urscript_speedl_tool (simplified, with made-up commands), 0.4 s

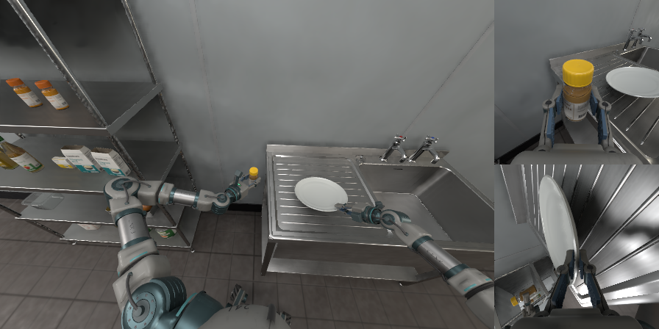R 433 695 403, -36 69 63, 33 73 -60, 7. L 29 597 504, 61 21 76, 78 0 -62, 41. Base. Head 25 45. Camera 767, 0 71 70, 100 0 0

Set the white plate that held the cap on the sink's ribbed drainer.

right: speedl(in_tool([0.004, 0.087, 0.042, 0.46, -0.02, 0.01]), a=5)
right: rq_move(255)
left: speedl(in_tool([0.000, 0.001, 0.001, 0.00, 0.00, 0.00]), a=5)
left: rq_move(176)
set_base([0.000, 0.000, 0.000])
set_head([0.00, 0.00])
